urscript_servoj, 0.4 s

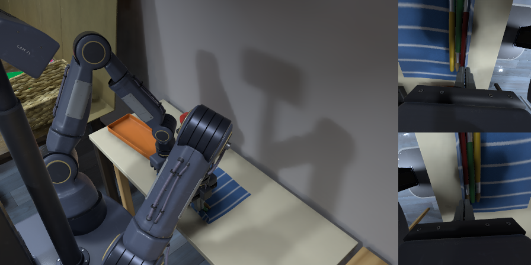R joints -23 41 4 116 -35 37 -33, 371 -51 42, 0 0 -100, 100 -1 0, 2. L joints -18 36 -1 120 -34 34 -44, 373 110 42, 0 0 -100, -100 0 0, 2. Torso joints 453. Base. Camera -105 -652 1011, 48 59 -65, 77 -64 -2
servoj([-0.3927, 0.7150, 0.0641, 2.0258, -0.6123, 0.6505, -0.5781]) # right
rq_move(251) # right
servoj([-0.3098, 0.6267, -0.0228, 2.0971, -0.5904, 0.6016, -0.7639]) # left
rq_move(251) # left
set_torso([0.453])
set_base([0.000, 0.000, 0.0000])

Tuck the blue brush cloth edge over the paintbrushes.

servoj([-0.3668, 0.7592, 0.0598, 1.9729, -0.6174, 0.6514, -0.6061]) # right
rq_move(186) # right
servoj([-0.2873, 0.6767, -0.0234, 2.0428, -0.5913, 0.6014, -0.7849]) # left
rq_move(186) # left
set_base([0.000, 0.000, -0.0001])
